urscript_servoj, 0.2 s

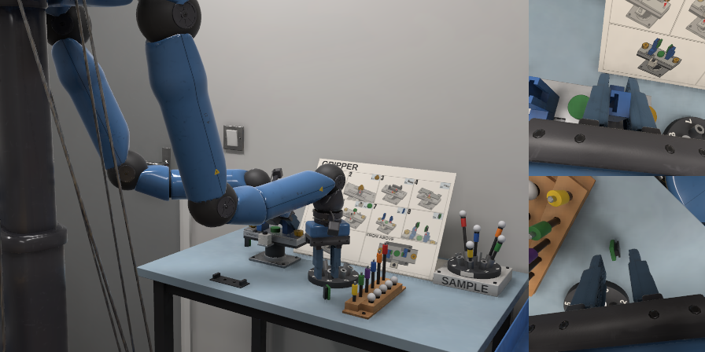R joints 3 9 90 0 -98 -65, 488 -238 67, 1 0 -100, -88 48 -1, 30. L joints -33 15 75 -42 -58 -120, 620 20 110, 75 19 -63, 25 -97 1, 21. Torso joints 817. Base. Camera -533 -1157 549, 66 73 -18, 75 -66 1
servoj([0.0556, 0.1510, 1.5681, -0.0019, -1.7161, -1.1284]) # right
rq_move(172) # right
servoj([-0.5676, 0.2573, 1.3054, -0.7282, -1.0112, -2.0950]) # left
rq_move(199) # left
set_torso([0.817])
set_base([0.000, 0.000, 0.0000])

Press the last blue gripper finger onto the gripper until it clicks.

servoj([0.0567, 0.1582, 1.5579, -0.0014, -1.7158, -1.1294]) # right
servoj([-0.5627, 0.2633, 1.2830, -0.7156, -1.0046, -2.0973]) # left
rq_move(235) # left
set_torso([0.816])
set_base([0.000, 0.000, -0.0003])
